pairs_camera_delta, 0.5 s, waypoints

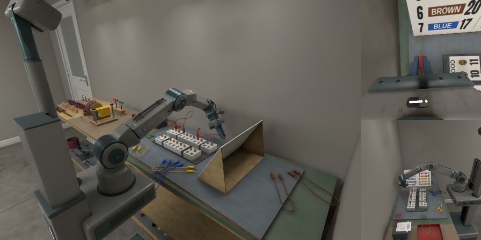R 274 102 1233, 46 89 -3, -67 33 -66, 12. Base. Camera 629, -4 -93 -36

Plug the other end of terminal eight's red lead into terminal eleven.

position x=-12 y=-54 z=-32 rotation rx=+28.1 ry=+16.9 rz=+12.5 grip=-12 | base forward=+0 left=+0 turn_left=+0.0
